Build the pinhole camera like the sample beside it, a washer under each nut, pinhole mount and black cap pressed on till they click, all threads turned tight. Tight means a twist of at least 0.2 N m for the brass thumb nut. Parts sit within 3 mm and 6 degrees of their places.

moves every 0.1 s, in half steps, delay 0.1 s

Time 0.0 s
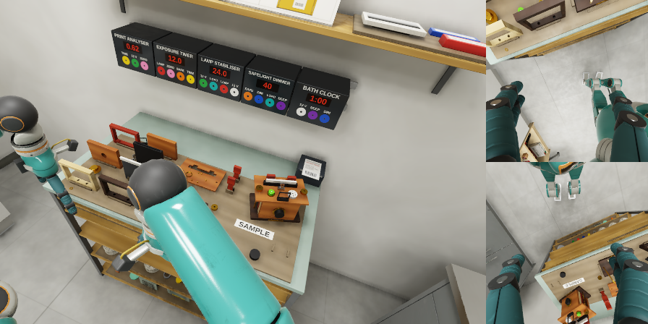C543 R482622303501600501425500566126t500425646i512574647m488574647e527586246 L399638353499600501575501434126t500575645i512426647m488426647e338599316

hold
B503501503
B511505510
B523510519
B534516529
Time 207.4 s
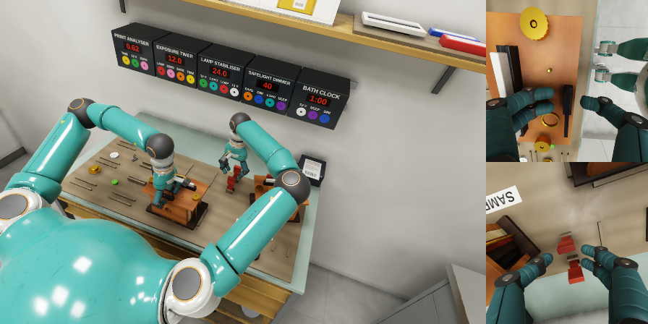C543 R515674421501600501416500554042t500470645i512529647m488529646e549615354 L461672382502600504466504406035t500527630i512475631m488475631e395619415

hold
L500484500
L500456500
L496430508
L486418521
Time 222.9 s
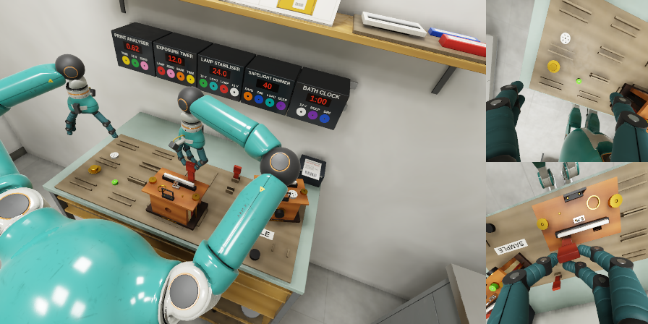C543 R478646399501600501417500555014t500480645i512523646m488500643e536597353 L386648429500600500600500498126t500575645i512426647m488426647e328617390

R502516496502504506500e513500490 L497542540500514500500m500512500
R502518496502504506500e514502489 L497560557500518503500t500490499i500510499m500511499
R502514496504504505500 L496570568500522503500t500493500i500511500m500511500
R502512499 L495576574501524502500t500494500i500511500m500512500
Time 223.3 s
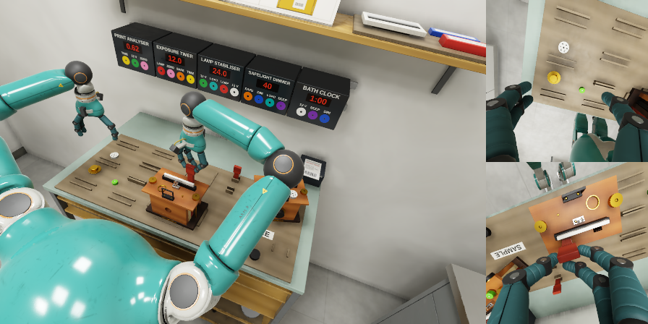C543 R479649399498600502419497558014t500480645i512523646m488500643e538597351 L385658438499600500599501487104t500561645i512440647m488441647e330620393

R500506500 L495578571503522500500t500495500i500512500m500512500e518518524
R500506500 L496578558501518502500t500494500i500511500m500512500
R500506500 L496578545501516502500t500493500i500512500m500512500
R500508500 L497578530503510500500t500492500i500512500m500512500
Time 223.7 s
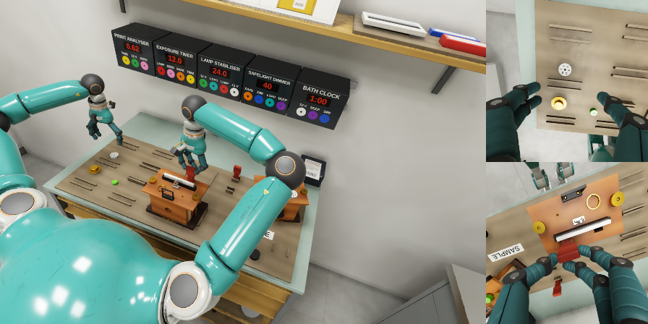C543 R479650399497600503419496558014t500480645i512523646m488500643e540598351 L384675452498600500596502472083t500554646i512454647m488455647e334624398

R500510500 L499572518503506500500t500491500i500512500m500512500
R500528500 L499564508t500491500i500512500m500512500
R500548500 L500552503t500491500i500505500m500505500
R500554500 L500530500t500491500i500505500m500505500
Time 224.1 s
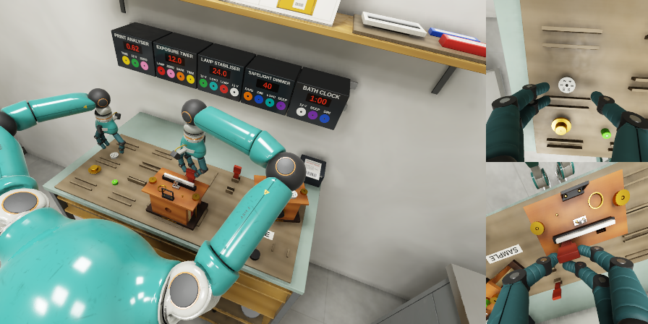C543 R479655399497600503419496558014t500480645i512523646m488500643e540599351 L383690455497600501594503467059t500544646i512467647m488468647e335629401

R500546500 Lt500489500i500504500
R500528500 L500500500t500492500i500501500m500501500
R500510500 Lt500497499i500504499m500504499
Lt500497500i500501500m500501500
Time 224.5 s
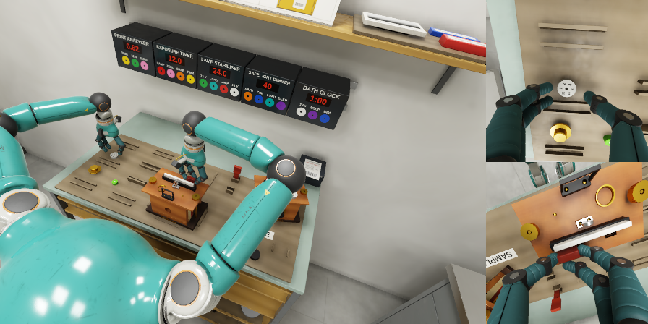C543 R479663399497600503419496558014t500480645i512523646m488500643e542603353 L384692455497600501594503467046t500533646i512470647m488471647e335631401

Lt500498500i500502500m500502500
Lt500494499i500504499m500503499
Lt500499500i500501500m500501500
Lt500496499i500503499m500503499
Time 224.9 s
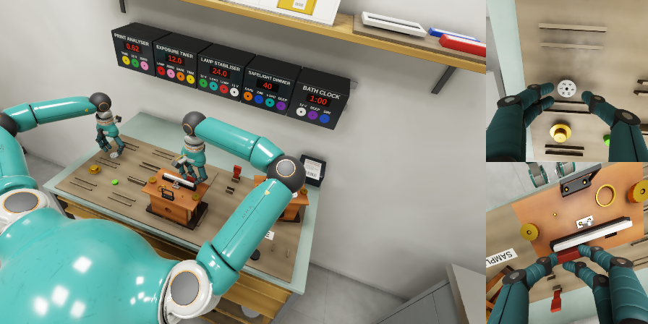C543 R479663399497600503419496558014t500480645i512523646m488500643e542604353 L384692455497600501595503467039t500530645i512474646m488474646e335631401

Lt500500501i500498501m500498501
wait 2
Li500499500m500499500
hold
Rt500503499i500494498
Rt500501500i500499500
Rt500499500i500502500m500502500
Rt500497500i500503500m500503500
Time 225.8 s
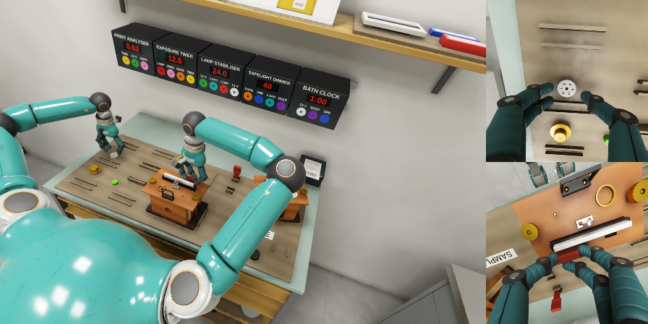C543 R479663399497600503419496558015t500480645i512524646m488500643e542604353 L384692455497600501595503467040t500530646i512472647m488472647e335631401

Rt500496500i500504500m500505500
Rt500492500i500508500m500514502
Rt500492500m500524503
Rt500495500i500504500m500522503
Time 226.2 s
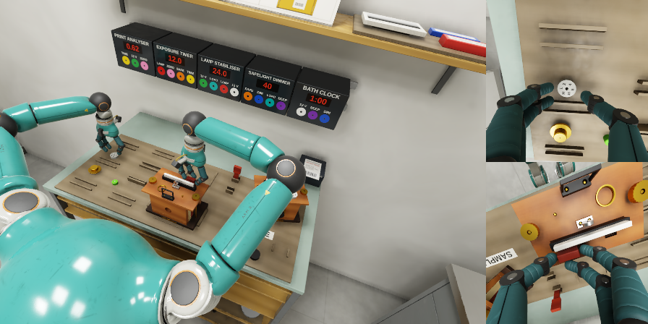C543 R479663399497600503419496558024t500475645i512528646m488505644e542604353 L384692455497600501595503467040t500530646i512472647m488472647e335631401

Ri500499500m500516501
Ri500497500
R504488502m500504500 L500500500500490500500
R512466509 L500500500500472500500
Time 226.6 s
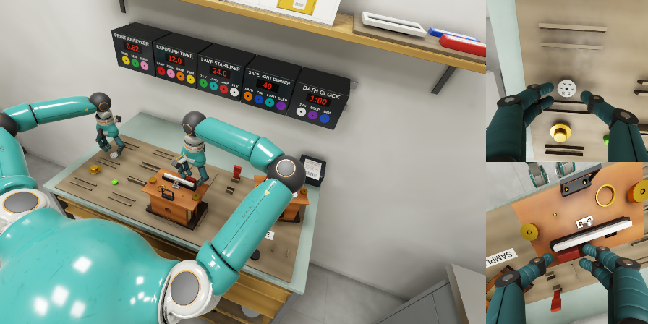C543 R479663399497600503419496558042t500470645i512531646m488527646e542604353 L384692455497600501595503467040t500530646i512472647m488472647e335631401

R528466527e500490493 L500500500500456500500
R553492551499498498500 L500502500500446500500
R569514566 L500502500500442500500e503494500
R575522571499498498500 L500502500500440500500
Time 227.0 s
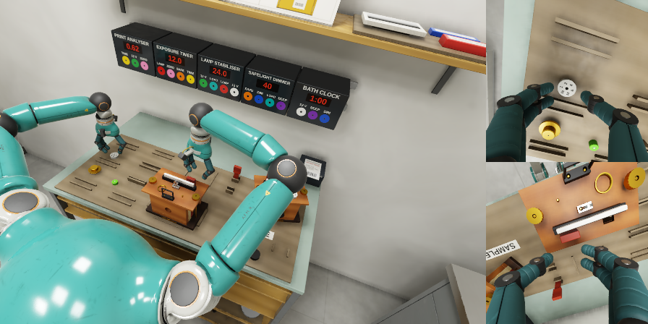C543 R485658404497600503418496558042t500470645i512529646m488529646e542603352 L384692455497600501600503496040t500530646i512472647m488472647e335631401

R574520569499496498500 L498500501500440500500
R574520569499496496500e494522519 L498500501500440500500
R573520571e490522523 L500500500500440500500
R573520571500498497500e483522528 L500500500500440500500
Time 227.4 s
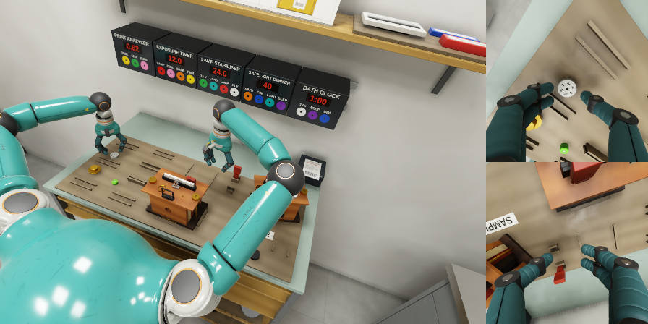C543 R501663420499600501417498556042t500470645i512529646m488529646e543609356 L383692455497600499592503540040t500530646i512472647m488472647e335630401

R573524568e482526529 L500502500500440500500
R569526566500498497500e475530534 L500502500500440500500
R553532551500498497500e479530528 L500500500500440500500
R528542527e492524516 L498500501500440500500
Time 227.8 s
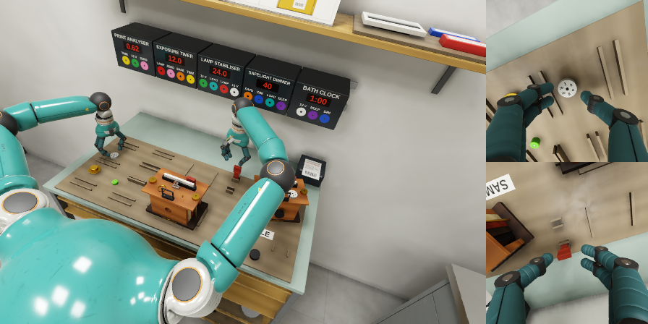C543 R517667434500600500416500555042t500470645i512529646m488529646e539615362 L383693455498600499566503575040t500530646i512472647m488472647e335630401

R510536510 L497500500500440500500
R502516503 L500498500500440500500
R500504500 L500502500500440500500
L500502500500440500500
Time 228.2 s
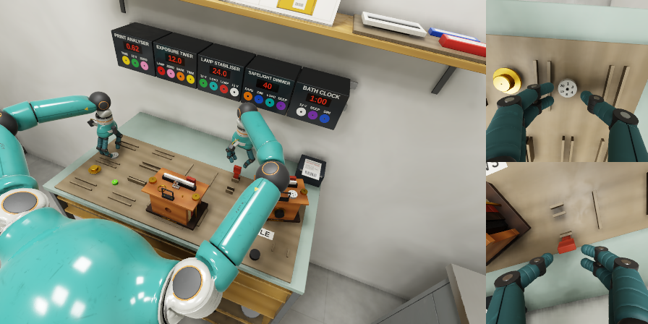C543 R521674438501600500416501554042t500470645i512529646m488529646e538619365 L383693455499600498527502596040t500530646i512472647m488472647e335629401

L498500501500440500500
L500500500500440500500
L499500498500438500500
L499502498499440498500
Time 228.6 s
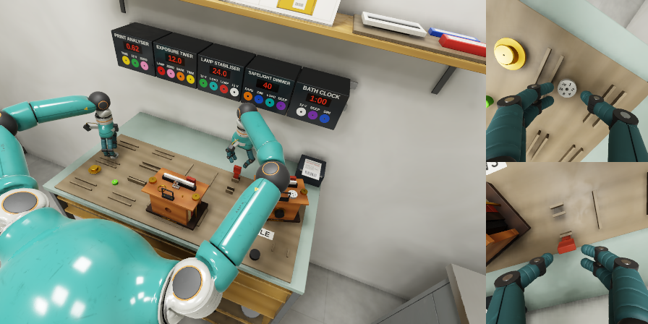C543 R521674438501600501416501554042t500470645i512529646m488529646e538619365 L383693456500600498482502598040t500530646i512472647m488472647e335630401

L498502501499440498500
L500500500500440500500e502490499
L500500500500440500500
L500500500500440500500
